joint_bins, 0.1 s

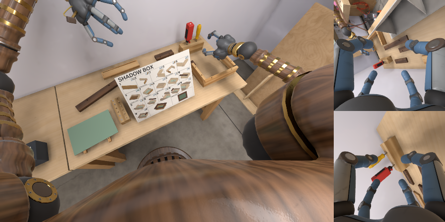R joints 92 73 -103 112 41 -29 -73, 745 -505 160, 85 12 -51, -27 93 -24, 86, tips 0 -53 179, 53 0 179, 0 53 179, -53 0 178. L joints 35 78 -64 80 114 -93 -16, 724 56 367, -24 -66 -71, -49 71 -50, 114, tips 0 66 179, 67 0 179, 0 -67 179, -66 0 178. Torso joints 320. Base. Camera 95 -18 742, 41 -11 -91, -26 -97 0

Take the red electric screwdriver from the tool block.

130 119 127 128 113 135 123 112 128 128 128 128 128 128 128 128 128 128 128 128 128 128 128 128 128 128 128 148 128 128 128 128 128 128 128 128 128 128 128 128 128 128 128 128
